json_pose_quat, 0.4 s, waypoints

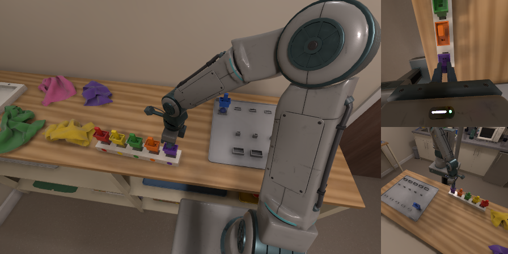R 352 293 992, -2 18 -98, 100 -7 -3, 11. Base. Camera -2 161 1573, 60 9 -79, 15 -99 0
{"arm": {"position": [0.352, 0.293, 0.992], "rotation": [0.073, -0.728, -0.679, -0.053], "gripper": 0.011}, "base": [0.000, 0.000, 0.000]}

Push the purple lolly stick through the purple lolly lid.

{"arm": {"gripper": 0.038}}
